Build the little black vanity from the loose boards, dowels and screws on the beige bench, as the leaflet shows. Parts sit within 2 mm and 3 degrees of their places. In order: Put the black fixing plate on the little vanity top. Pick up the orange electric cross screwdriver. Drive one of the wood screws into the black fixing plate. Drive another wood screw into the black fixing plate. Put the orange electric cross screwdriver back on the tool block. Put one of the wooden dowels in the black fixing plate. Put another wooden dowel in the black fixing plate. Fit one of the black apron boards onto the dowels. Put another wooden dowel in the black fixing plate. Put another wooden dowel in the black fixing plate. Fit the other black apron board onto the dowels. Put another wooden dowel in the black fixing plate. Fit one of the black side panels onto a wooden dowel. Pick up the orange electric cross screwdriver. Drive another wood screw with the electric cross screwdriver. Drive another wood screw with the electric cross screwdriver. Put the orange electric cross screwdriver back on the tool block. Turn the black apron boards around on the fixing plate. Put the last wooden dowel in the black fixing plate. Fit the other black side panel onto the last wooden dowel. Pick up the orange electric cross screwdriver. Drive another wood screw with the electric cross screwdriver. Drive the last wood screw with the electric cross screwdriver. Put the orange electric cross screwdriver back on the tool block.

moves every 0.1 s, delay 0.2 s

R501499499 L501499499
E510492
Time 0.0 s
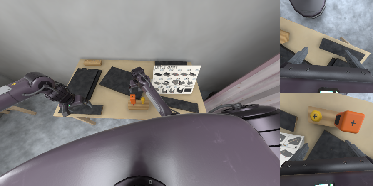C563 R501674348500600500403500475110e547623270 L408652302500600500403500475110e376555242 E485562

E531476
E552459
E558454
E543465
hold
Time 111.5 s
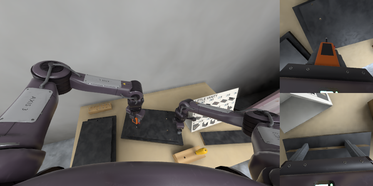C551 R582697322518598498488500401110e611584280 L497657319499600497587500451042e433554310 E500550

L497513497
hold
L497513498
L498513498
L498513498
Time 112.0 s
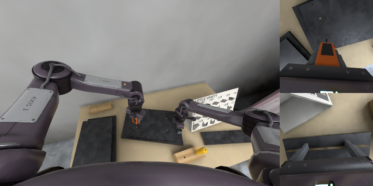C551 R583697323518598498489500401110e611584281 L497657319498600498587501451042e433554311 E500550

L498513498
L498513498
hold
L498513498
hold
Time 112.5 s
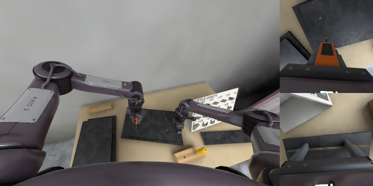C551 R583697323518598498489500401110e611584281 L497657319498600498587501451042e434554311 E500550

L498513498
hold
hold
L498513498
hold
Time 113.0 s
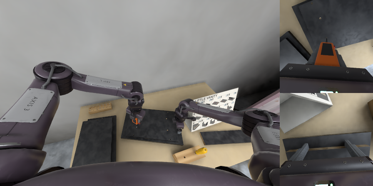C551 R583697323518598498489500401110e611584281 L497658319498600497587501452042e434555311 E500550

hold
L498513498
hold
L498513498
hold
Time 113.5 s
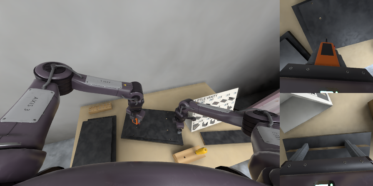C551 R582697323518598498489500401110e611584281 L497658319498600497588501452042e434555311 E500550

L498513498
hold
L498513498
L498513498
L498513498
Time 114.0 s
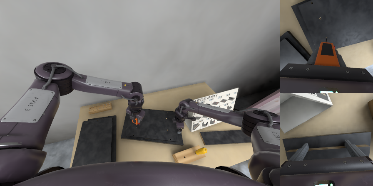C551 R582697323518598498489500401110e611584281 L497659319498600497588500452042e434555311 E500550

L498513498
L498513498
L498513498
L498513498
L498513498
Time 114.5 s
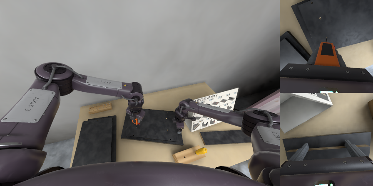C551 R582697323518598498489500401110e611584281 L497659319498600497588500452042e434556311 E500550

L498513498
L498513498
L498514498
hold
hold
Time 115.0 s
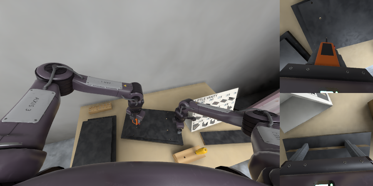C551 R582697323518598498489500401110e611584281 L497660319498600497588500452042e434556311 E500550

hold
hold
L498513498
L498513498
L498513498
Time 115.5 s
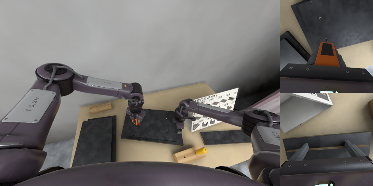C551 R582697323518598498489500401110e611584281 L497660319498600497588500452042e434556311 E500550

L498513498
L498513498
L498513498
hold
R498500500
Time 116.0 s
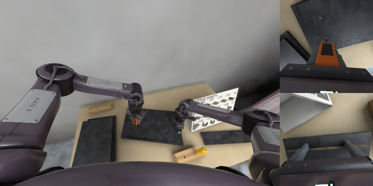C551 R582697323518598498489500401110e611584281 L497661319498600497588500452042e434556311 E500550

hold
hold
hold
hold
hold
